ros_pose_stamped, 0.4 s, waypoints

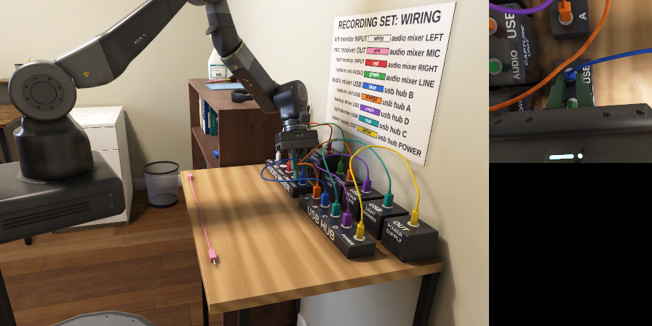R 621 -198 810, -14 -40 -91, -95 32 0, 15. Base. Camera 19 -835 1153, 52 79 -34, 84 -55 0
pose: {position: {x: 0.6212, y: -0.1985, z: 0.8101}, orientation: {x: 0.569, y: -0.793, z: 0.126, w: 0.177}}
gripper: {position: 0.0149}
base: {forward: 0.0000, left: 0.0000, turn_left: 0.000}

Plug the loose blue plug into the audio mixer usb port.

pose: {position: {x: 0.6217, y: -0.1982, z: 0.8088}, orientation: {x: 0.571, y: -0.793, z: 0.122, w: 0.175}}
gripper: {position: 0.0277}
base: {forward: -0.0001, left: -0.0002, turn_left: 0.000}
